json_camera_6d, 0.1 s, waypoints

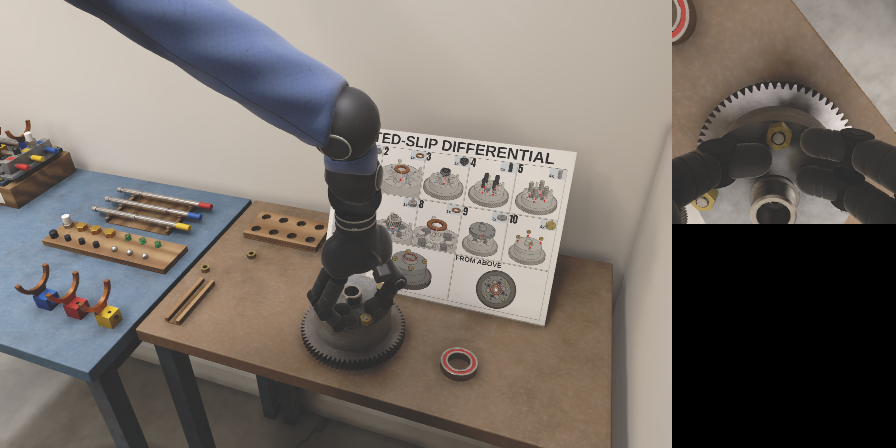R 38 148 918, 5 82 57, -92 26 -29, 18, tips 0 -20 158, 15 21 160, -15 20 160. Base. Camera 1524, -6 -82 -57
{"arm": {"position": [0.038, 0.148, 0.918], "rotation": [0.390, 0.509, -0.767, -0.919, 0.264, -0.292], "gripper": 0.018, "thumb": [0.000, -0.020, 0.158], "index": [0.015, 0.021, 0.160], "middle": [-0.015, 0.020, 0.160]}, "base": [0.000, 0.000, 0.000]}

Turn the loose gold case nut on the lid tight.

{"arm": {"position": [0.038, 0.160, 0.901], "rotation": [0.393, 0.512, -0.764, -0.918, 0.267, -0.294], "gripper": 0.019, "thumb": [0.000, -0.021, 0.158], "index": [0.015, 0.020, 0.160], "middle": [-0.015, 0.020, 0.160]}, "base": [0.000, 0.000, 0.000]}
